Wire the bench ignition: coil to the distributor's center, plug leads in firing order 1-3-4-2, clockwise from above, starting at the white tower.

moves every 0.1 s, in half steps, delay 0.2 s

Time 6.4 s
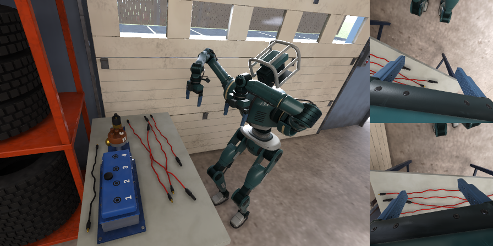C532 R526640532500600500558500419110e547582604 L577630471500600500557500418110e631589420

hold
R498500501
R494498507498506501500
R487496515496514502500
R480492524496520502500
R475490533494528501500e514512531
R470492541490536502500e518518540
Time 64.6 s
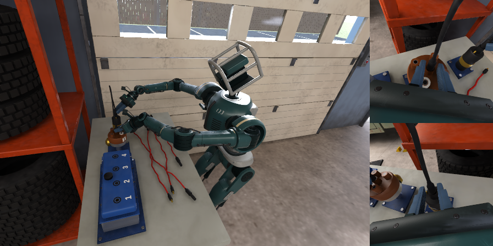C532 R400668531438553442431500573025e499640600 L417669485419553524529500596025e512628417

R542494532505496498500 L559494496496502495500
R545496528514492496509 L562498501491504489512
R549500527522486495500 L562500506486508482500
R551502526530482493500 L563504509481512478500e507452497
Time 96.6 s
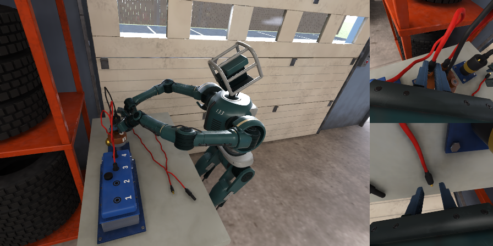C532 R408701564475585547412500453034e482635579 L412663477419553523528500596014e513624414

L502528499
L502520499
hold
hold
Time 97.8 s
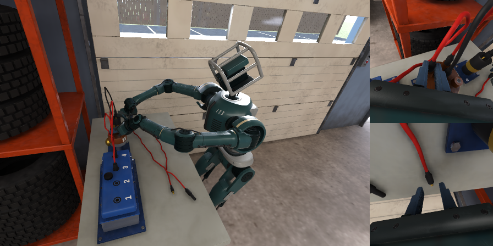C532 R408700564475585547412499453034e482635579 L411668477418552524528500596014e512628414

L500536500
L500534500
L500534500
hold
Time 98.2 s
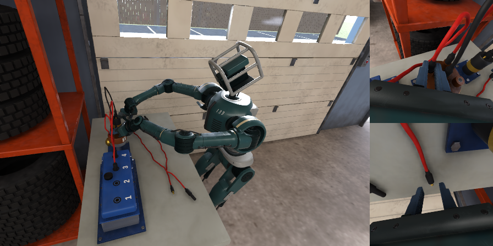C532 R409700564474585547412499453034e482635579 L411669477417551524528500596014e512630414

hold
L502522499
L502512499
L502504499
L502498499
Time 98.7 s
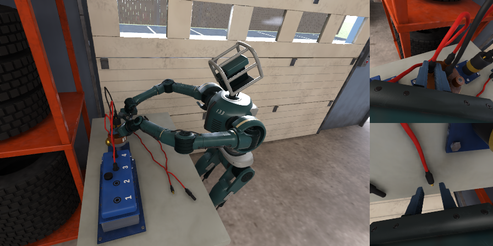C532 R408700564475585547412499453034e482635579 L411669477417551524528500596014e512630414

hold
hold
L502496499499498498511
hold
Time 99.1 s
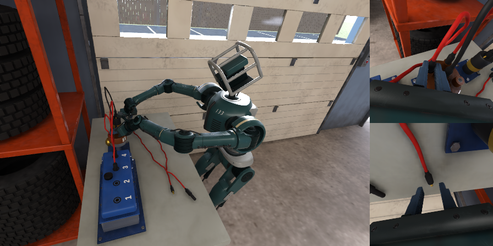C532 R408701564475585547412500453034e482635579 L411669477418553524528500596014e512629414

L502498499500500500500
hold
L507500497
L519496494
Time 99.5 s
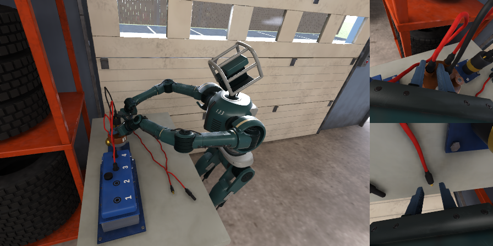C532 R408700564475585547412500453034e482635579 L411669477419553523528500596025e512629414

L540492491
L567492493e519480448
L585492495498502496500
L590496502493504490500
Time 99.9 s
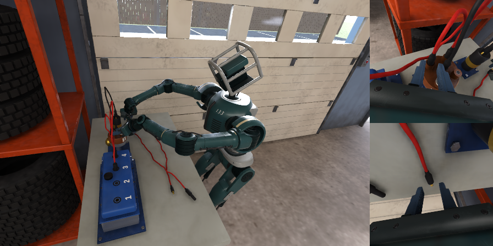C532 R408701564475585547412500453034e482635579 L418668476418553523527500596025e514628410

L591504497490506482513
L590512480485508476500
L586518462483510470500e526460465
L583522455482510469500e529460466
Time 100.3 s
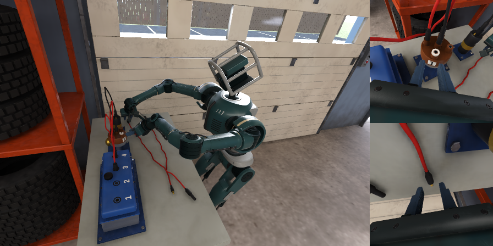C532 R408701564475585547412500453034e482635579 L438667474424561523531503595032e518622399

L582522453480510469500e530466465
L582524449480510469500e529476467
L581524447480512469500e531480467
L581524445482512469500e530482469
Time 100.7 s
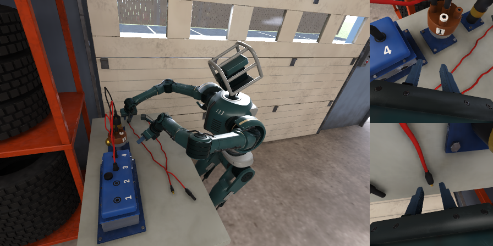C532 R408701564475585547412500453034e482635579 L457672464441579517539509591038e525614391

L580522443482510469500
L580522443480510469500
L580524443480510469500
L577522442480510469500
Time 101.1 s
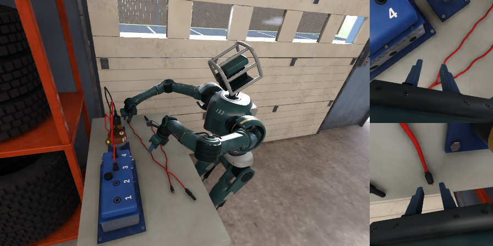C532 R408700564475585547412500453034e482635579 L474677451462592509549512586038e532611383

R503500501 L576520440482510469500
L579522441482512469500
L579522441480512469500e523494483
L576522440480510469500e520494487
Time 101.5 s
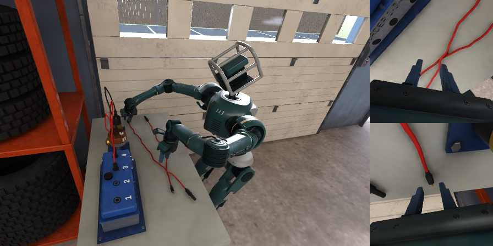C532 R409701564475585547412500453034e482635580 L491681438483599497559512580038e538610377

L576522440480510469500e520500485
L577524442481510471500e520504485
L575528443481510471500e516506486
L574530444482510469500
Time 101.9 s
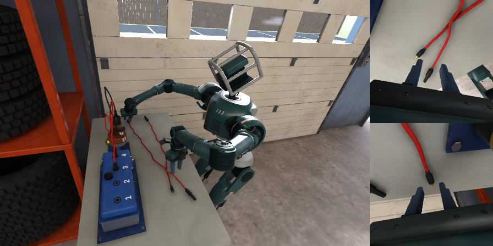C532 R409700564475585547412500453034e482635580 L508687425504598483568510573038e543610373

L561538454482510469500
L540548467481510471500
L521546482482510475500
L508532494487508480500
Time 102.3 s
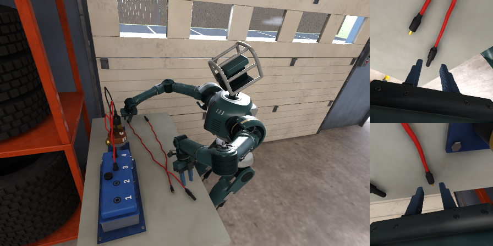C532 R409700564475585547412500453034e482635580 L523694414524592468575504567038e545612371

L504518498491504489500
hold
hold
L498500501500500500500
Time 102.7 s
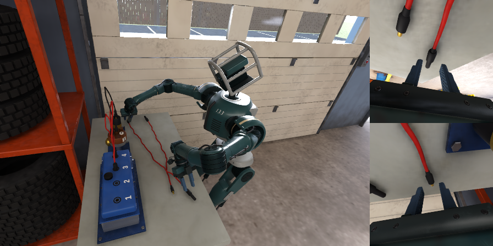C532 R409701564475585547412500453034e482635580 L525701412533585459578500563038e537617376

hold
L500500500
R500506500502500499500 L499506498
R499518503 L498518495500502500500
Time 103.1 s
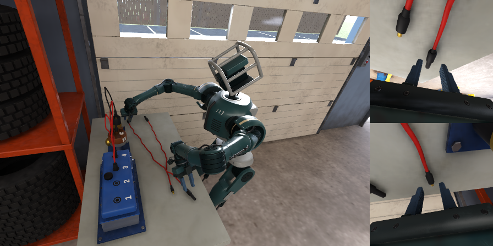C532 R409701564475585547412500453034e482635580 L525701412533585459578500563038e537617376

R497528503 L498528495
R499532503 L499532498
R500528500 L500526500
R500518500 L502518499
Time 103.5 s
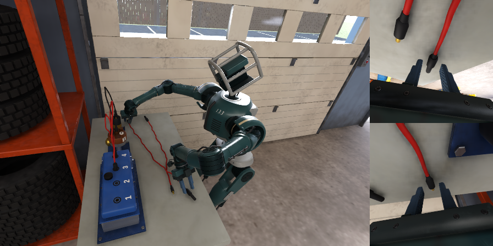C532 R408705564475585547412500453034e482636579 L524705411533585458578500562038e536619376

R500510500500498500500 L499510498
hold
R500506500499500498500
hold
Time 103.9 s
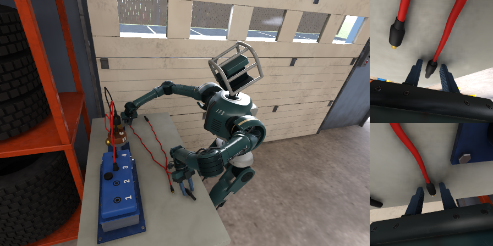C532 R408708565474584547412500452034e482638578 L524708411533585458578500562038e535622377

R500506500499500498466 L500504500500500500462
hold
hold
hold
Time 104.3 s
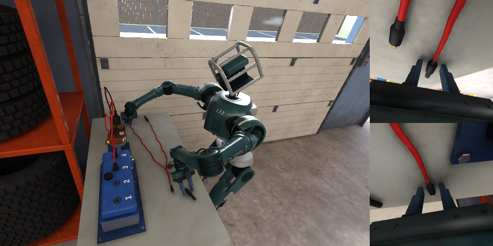C532 R408708564475585547412500453029e482638578 L524708411533585458578500562034e535622377

hold
L499502498
hold
hold
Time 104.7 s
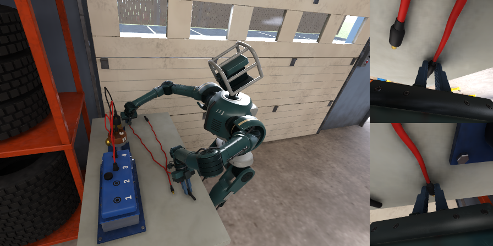C532 R408708564475585546412500452014e481638578 L524708412533585458578500562015e535622377

hold
R503490501496504500500 L498490501505498507500
R503472501487508499500 L496474502508494514500
R500434496475514502500 L497444503511490521500e551458467
R499406494469518505500 L495422504516488526500e567450464
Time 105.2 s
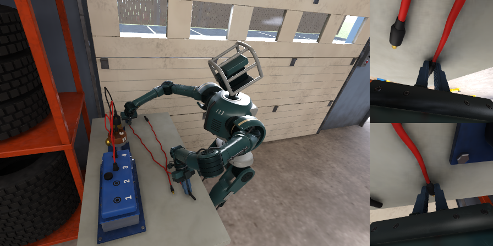C532 R408707564476585546411499454014e482638578 L524708412532586460578500562012e537621376

R501396493469520503500 L493412505517486530500e580452463
R499398492469520503500 L493410505516486530500
R499398492467518504500 L493410505516486530500
R499396494467518504500 L493410505517486530500
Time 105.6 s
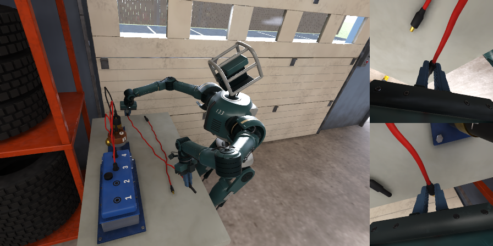C532 R409689563478593529407489466014e485631585 L523692412517595472571508570012e551611368

R501396488469520503500 L491410504517488528500
R504398479469520503500 L487410501517488528500
R507402466469518505500 L484412498517486530500e569494489
R515408454469518505500 L481412495517486530500
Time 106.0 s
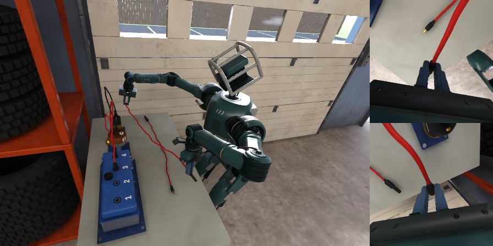C532 R409666561478597508403479484014e488625588 L521671413496599485561514578012e569607362

R522424436467520504500 L469412490516486530500
R530442419467520504500 L457420482516486530500
R533468407469518503500 L441438471516486530500
R536490399467518504500 L427456464516488530500
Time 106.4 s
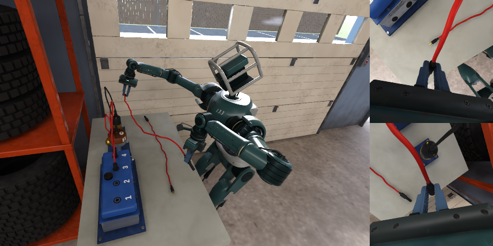C532 R412646551474596488403475505014e489620589 L517651412475597496549516586012e583607360

R538506398466518502500e511510515 L418482457516488530500
R539514400466518502500 L417502456516486532500e511524495
R539518400467518504500 L417516456516486532500e510526493
R537524401467518504500 L417522456516486532500e504526494
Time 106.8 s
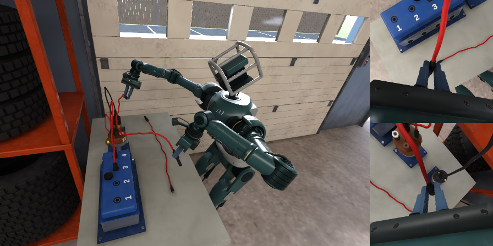C532 R420642529468590469406476525014e490622591 L501641405453588505537514592012e586611359

R534530404467518504500 L420530457516486530500e499528494
R533536407467518504500 L425536459516486530500e498526495
R533542411467520504500 L428544460516486532500e496526495
R532546414467520504500 L431548463516488530500e489526496
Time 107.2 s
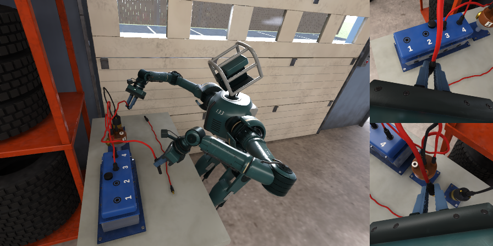C532 R428647507460579453412481543014e491625592 L483646395434574509524509597012e587616358

R529544422467518504500 L441548469513490525500e479522498
R526536434467518504500 L452542475510492518500e476516500
R519524454473514503500 L468530481504496509500e478510501
R510512474481510502500 L480520489e483504501
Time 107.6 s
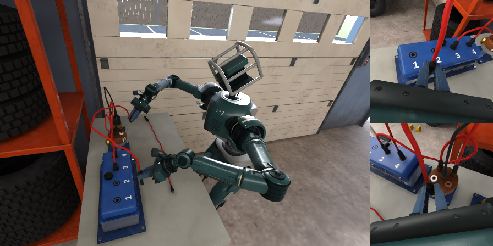C532 R435657488450564441420492559014e489631590 L468655387418557510513501599012e584621357

R504504489489506500500 L491510495e494498501
R501502497
R500500500
hold
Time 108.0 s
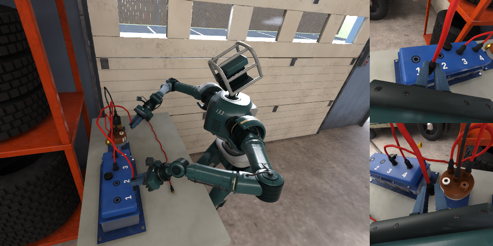C532 R438660481444554437425500566014e488636588 L462660384416554510511500599012e581622357

hold
hold
R499500503
hold
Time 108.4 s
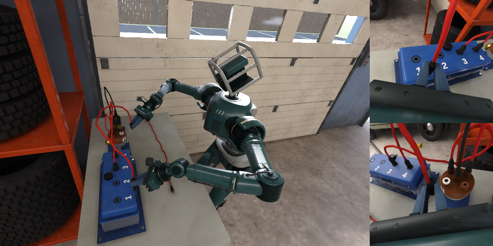C532 R438660481444553437425500566014e488636588 L462660384416554509511500599012e581622357

L500500500501500502500
hold
L500500500
hold
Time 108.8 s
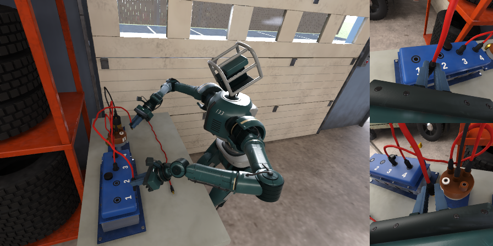C532 R437660481444554437425500566014e488636588 L462660384416553510511500599012e581622357

R485500496 L486498493
R459502492 L459496476
R443504490 L442500467
R440506492 L440506463
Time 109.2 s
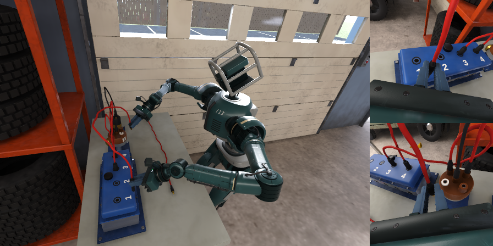C532 R435660480444554437425500566014e487636587 L460659383416553510511500599012e580622357

R452508495 L452508466
R471514498 L470512476
R485518500 L486516489
R494518501 L497518497
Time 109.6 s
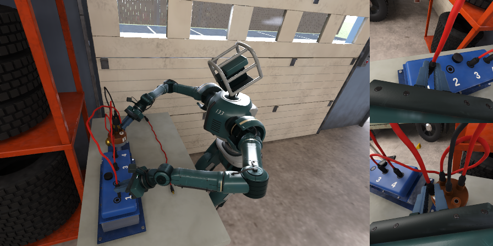C532 R423662479444554437425500566014e484637583 L448661375416553510512499599013e570621359

R500520500 L499522498
R502526499 L500526500
R500524500 L502524499
R501518502 L502514499499500498500
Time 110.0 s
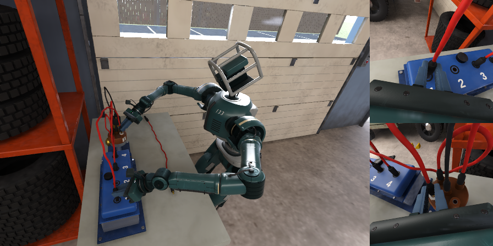C532 R422666479444553437425500566014e484639582 L447665375416553510511499599016e567623359

hold
hold
hold
hold
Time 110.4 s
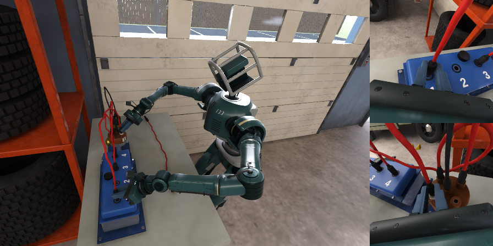C532 R422668478444552436425500566014e484640582 L447667375415552510511500599018e567624359

hold
hold
R500518500 L503520501e498496501
R500526500 L501536502
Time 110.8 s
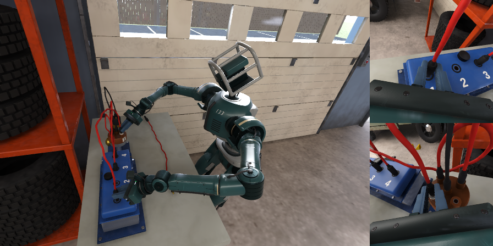C532 R422668478444552436425500566014e484640582 L447667375415552510511500599018e567624359

R500534500 L501546502
R500538500 L501548502
R499542498 L500554500
R499542498 L500550500
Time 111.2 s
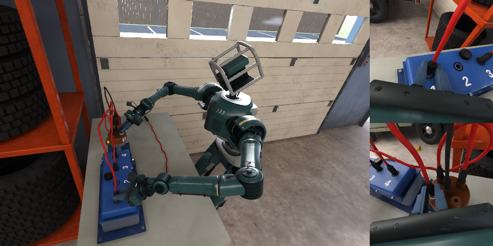C532 R422668478442550436425499566014e484641582 L447671375414551509511500599018e566624359

R499536498
hold
hold
hold
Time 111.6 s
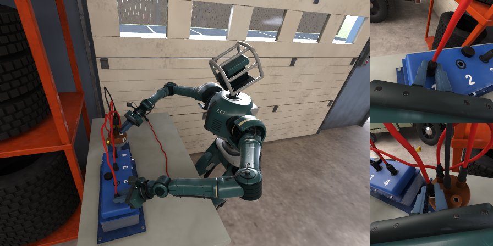C532 R422669479442550435425499566014e484642582 L447674375414550510511500599018e566626359

hold
hold
R500522500 L501522502
R500510500 L501510502
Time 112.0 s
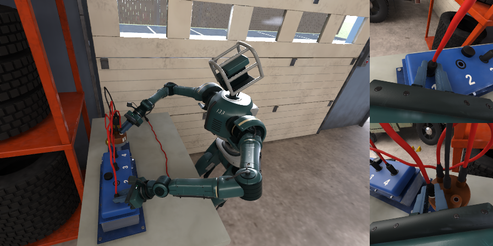C532 R422670479442550435425499566014e484642582 L447674375414550510511500599018e566626359

R500502500 L501502502
R500496500 L501496502
Re497486499
hold
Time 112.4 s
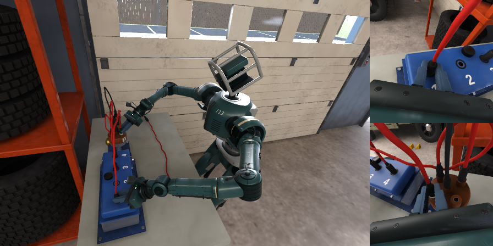C532 R422670479444553436425500566014e484641582 L447674375415552510511500599018e566626359

hold
hold
hold
hold
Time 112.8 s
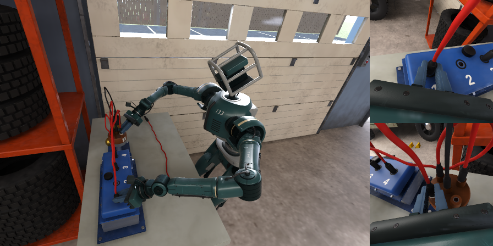C532 R422670478444554437425500566014e484640582 L447674375416553510511500599018e566625359

hold
hold
hold
hold
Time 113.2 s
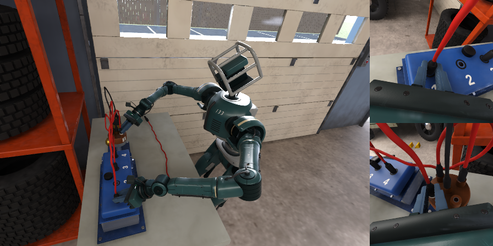C532 R422670478444554437425500566014e484640582 L447674375416553510511500599018e566625359

hold
hold
hold
hold
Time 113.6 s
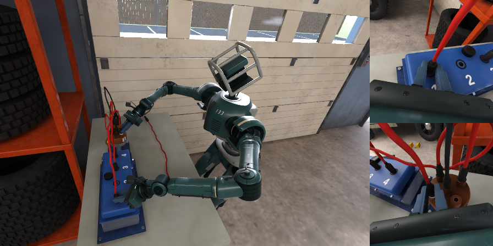C532 R422670478444554437425500566014e484640582 L447674375416553510511500599018e566625359

hold
hold
hold
hold
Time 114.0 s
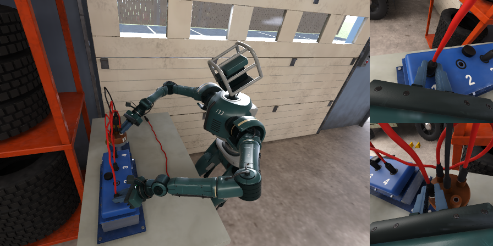C532 R422670478444554437425500566014e484640582 L447674375416553510511500599018e566625359

hold
hold
hold
hold
